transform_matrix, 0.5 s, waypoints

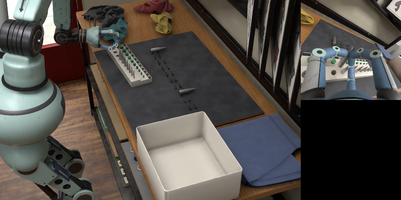R 392 260 138, 95 -28 -16, -28 -96 2, 4, tips 0 -17 133, 5 3 132, -5 4 132. Base. Camera -42 -1422 1151, 25 74 -62, 94 -34 -3
matrix: 0.162 -0.276 0.947 0.392 -0.029 -0.961 -0.275 0.260 0.986 0.017 -0.164 0.138; gripper: 0.004; thumb: 0.000 -0.017 0.133; index: 0.005 0.003 0.132; middle: -0.005 0.004 0.132
base: 0.000 0.000 0.000

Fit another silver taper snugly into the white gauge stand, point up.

matrix: 0.042 -0.340 0.940 0.381 0.004 -0.940 -0.340 0.263 0.999 0.018 -0.038 0.117; thumb: 0.000 -0.002 0.122; index: -0.014 -0.008 0.113; middle: 0.013 -0.007 0.114
